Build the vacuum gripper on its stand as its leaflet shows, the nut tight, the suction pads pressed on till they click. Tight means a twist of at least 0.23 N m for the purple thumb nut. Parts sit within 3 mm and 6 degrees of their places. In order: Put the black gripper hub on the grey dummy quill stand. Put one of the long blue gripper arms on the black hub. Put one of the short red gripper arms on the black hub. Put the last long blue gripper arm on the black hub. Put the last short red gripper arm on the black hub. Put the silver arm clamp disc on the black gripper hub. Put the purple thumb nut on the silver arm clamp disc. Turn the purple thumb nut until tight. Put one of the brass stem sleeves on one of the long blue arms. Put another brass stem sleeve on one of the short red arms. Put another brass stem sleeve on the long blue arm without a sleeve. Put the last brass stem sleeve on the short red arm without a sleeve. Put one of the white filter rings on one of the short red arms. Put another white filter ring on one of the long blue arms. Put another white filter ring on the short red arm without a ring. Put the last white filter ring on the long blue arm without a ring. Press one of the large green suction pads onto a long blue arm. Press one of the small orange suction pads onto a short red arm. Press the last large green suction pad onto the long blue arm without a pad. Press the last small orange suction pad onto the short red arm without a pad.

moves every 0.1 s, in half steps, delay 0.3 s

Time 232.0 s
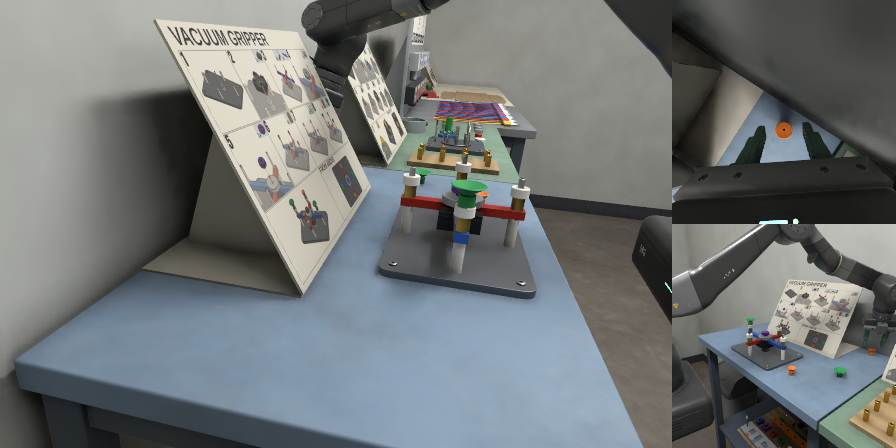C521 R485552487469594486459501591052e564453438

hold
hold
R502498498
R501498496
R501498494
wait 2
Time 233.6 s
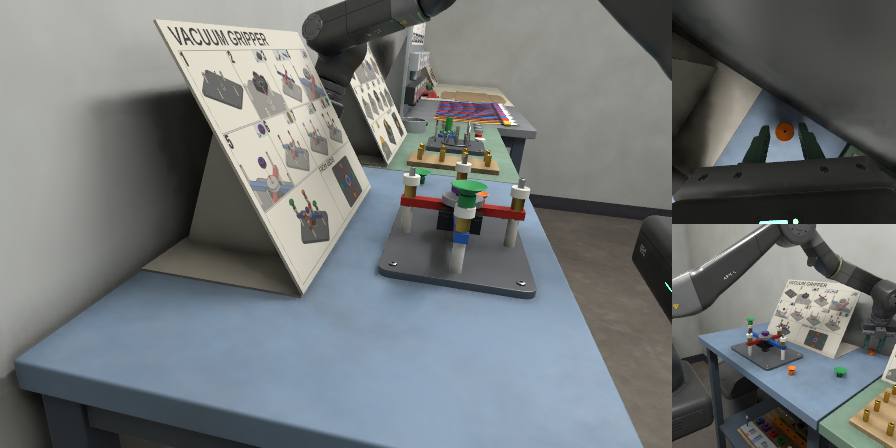C521 R486557486469594486460501591040e563456439

hold
hold
R502498498500500500482
hold
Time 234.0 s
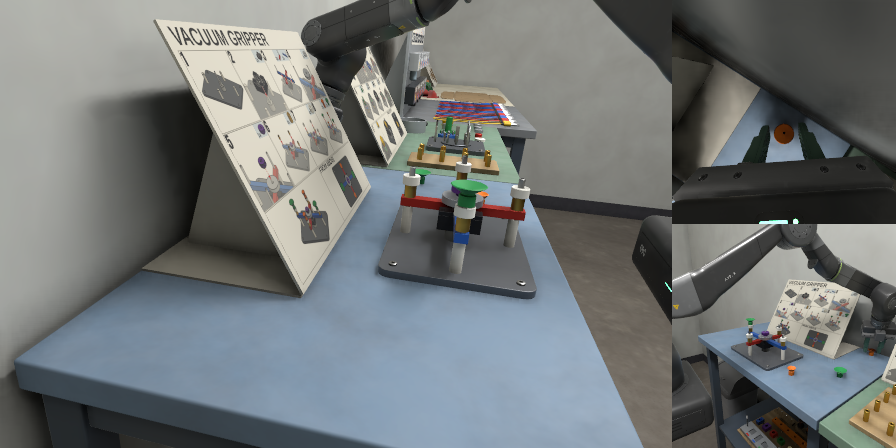C521 R485558486469594486460501591040e563456439

hold
hold
hold
hold
R502492500
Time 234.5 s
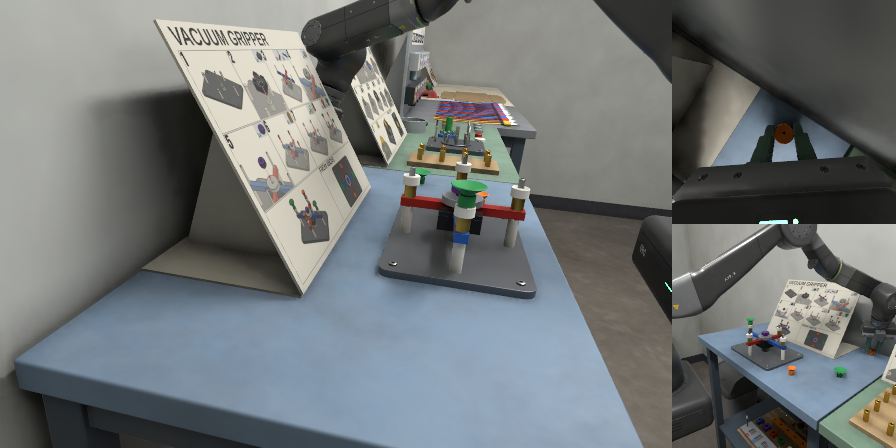C521 R485558486469594486460501591026e563456439

R502482500
R515468493502498500500
R535456484502496500500
R558448475502492500500
R577450467500490498500
R585452457500490498500
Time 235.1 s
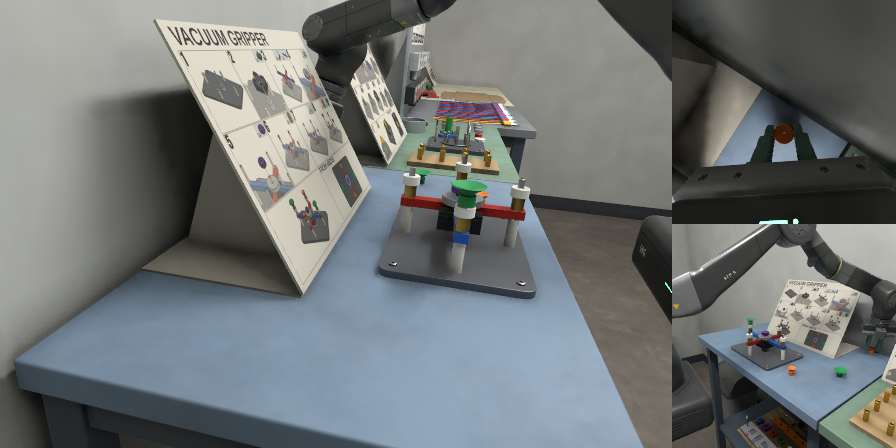C521 R487554486469594486459500591026e566450437

R583452449502490498500
R576454438502490498500
R566460428500490498500
R554466418500490498500
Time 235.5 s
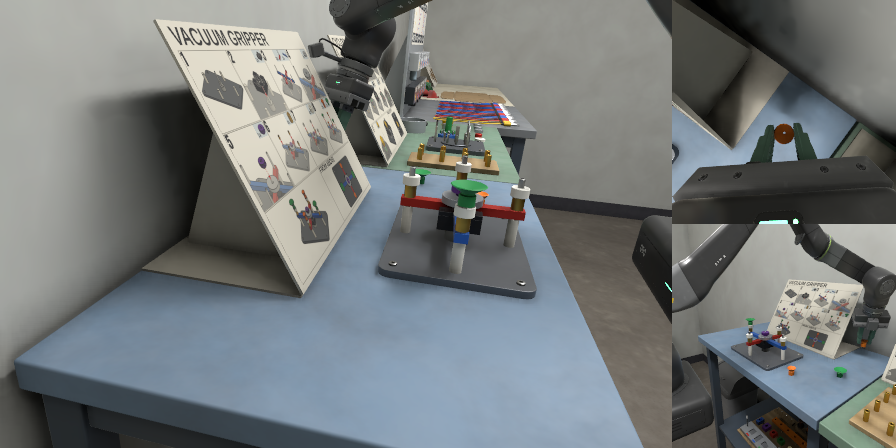C521 R503544478470594485453500588026e578434431

R543470408500492500500
R537472400498492500500
R532476397498492500500
R526478396498492500500
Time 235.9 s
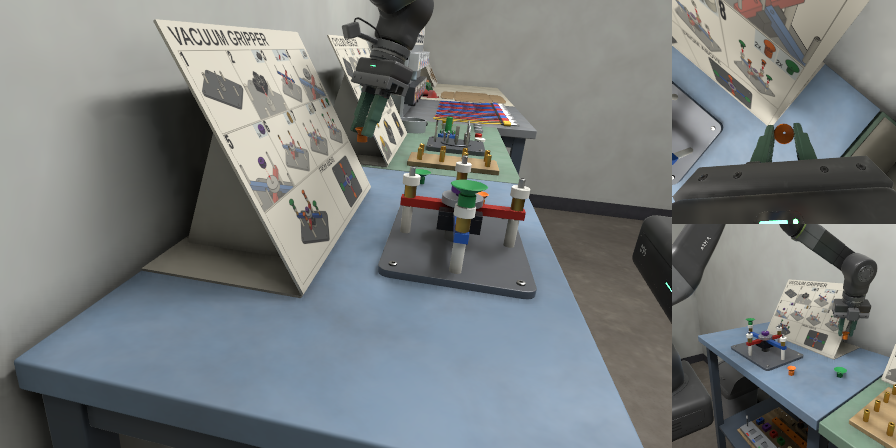C521 R516536463472595483447499585026e588421420

R522480395498492500500
R519482393498492500500
R518484396500492500500
R517484402500494500500
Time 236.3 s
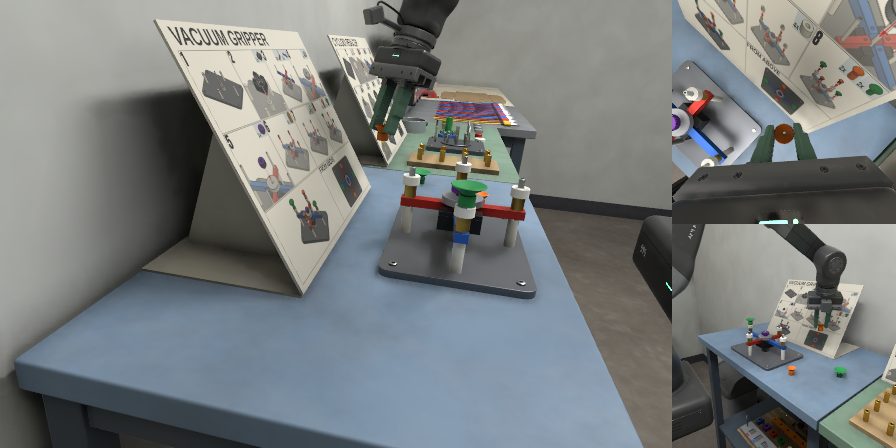C521 R522531444472594481443499582026e594415411

R517486410498494500500
R513488421498494500500
R511492432498494500500
R509500447
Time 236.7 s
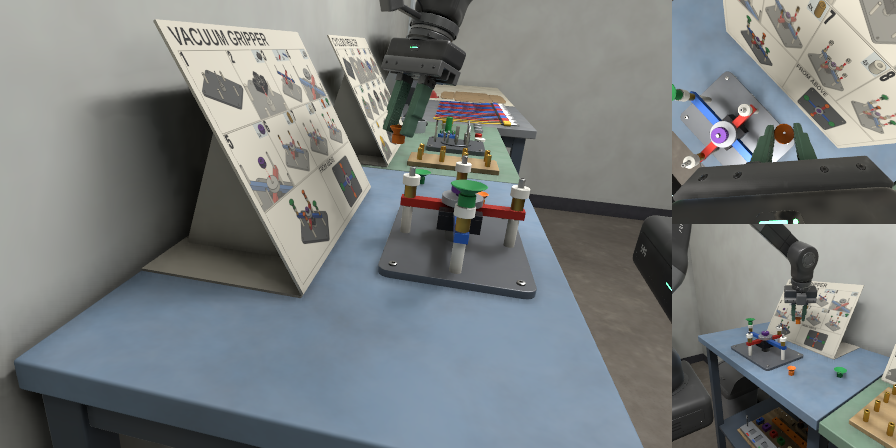C521 R525528419473594480438499579026e603409398

R508508461
R505514476500498500500
R502514489
R502510498
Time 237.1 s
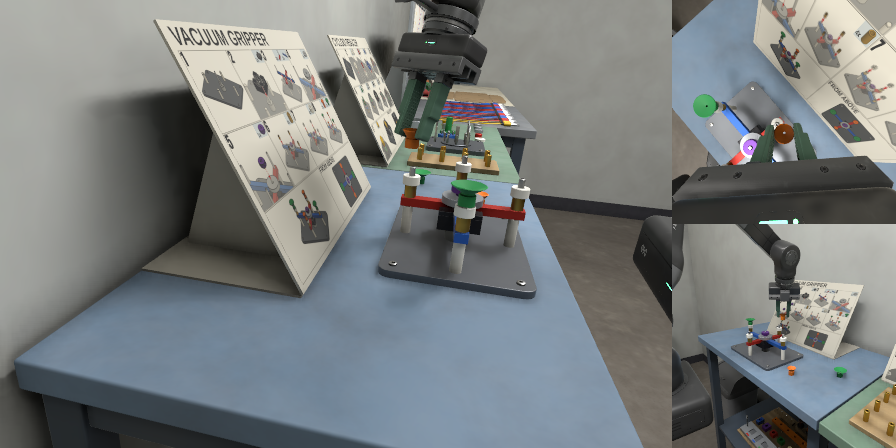C521 R527527406474594478436500577026e606408394

hold
hold
hold
hold
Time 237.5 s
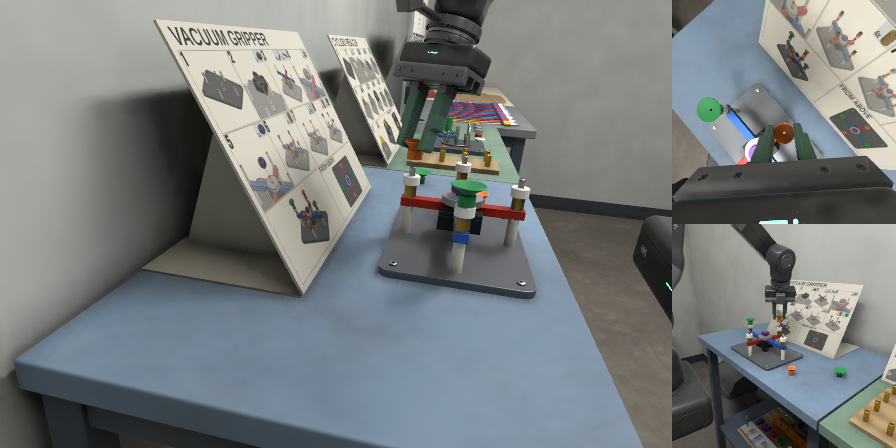C521 R528530404474594478435500576026e604408393

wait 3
R502506502
R502514502
R502516502
R502512500
R502514500
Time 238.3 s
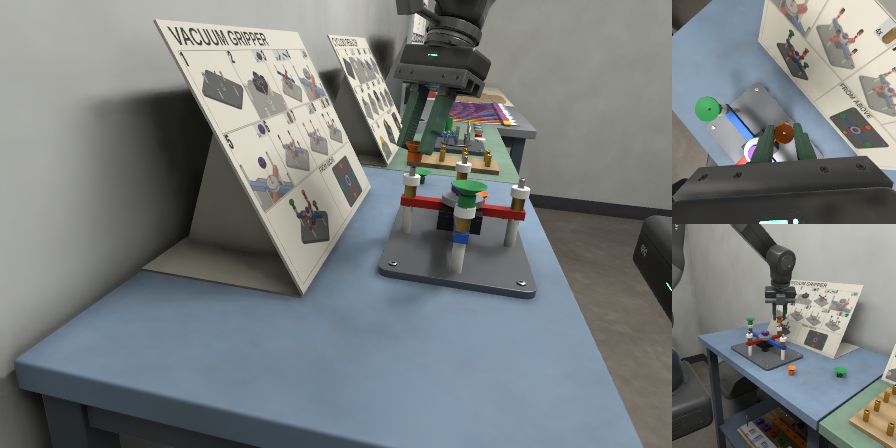C521 R528531404474594478435500576026e603408394

R502516500
R500514500
R502510500
hold
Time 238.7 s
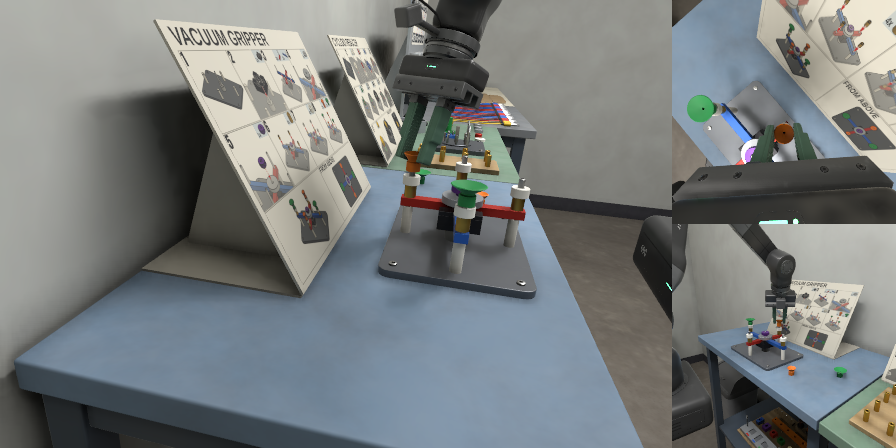C521 R528534404474594478435500576026e602409394

R502506502500500500500
hold
hold
R502502500
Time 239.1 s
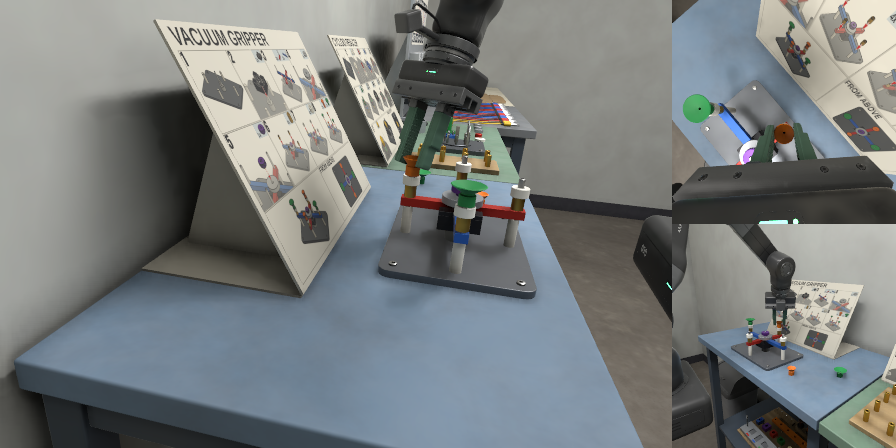C521 R528535404474594478435500576026e600410394

R502500500
R502498500
R502496500
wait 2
R502496502500500500525
